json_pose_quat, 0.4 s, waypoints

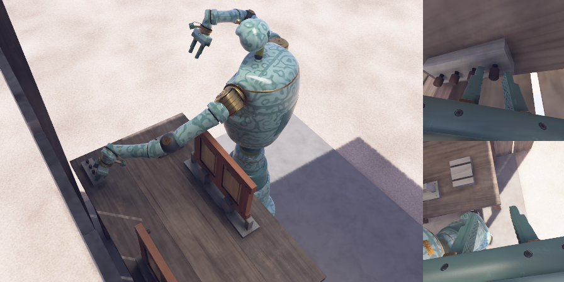R 429 -54 1223, 19 47 -86, 93 -37 0, 50. L 514 665 875, 39 26 -88, -55 84 0, 30. Base. Camera -493 1302 2388, 33 -57 -75, -84 -54 4
{"right": {"position": [0.429, -0.054, 1.223], "rotation": [0.147, -0.798, -0.542, -0.217], "gripper": 0.050}, "left": {"position": [0.514, 0.665, 0.875], "rotation": [0.232, -0.277, 0.930, 0.070], "gripper": 0.030}, "base": [0.000, 0.000, 0.000]}

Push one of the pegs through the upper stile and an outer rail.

{"right": {"position": [0.430, -0.054, 1.223]}, "left": {"position": [0.515, 0.665, 0.875], "gripper": 0.000}}
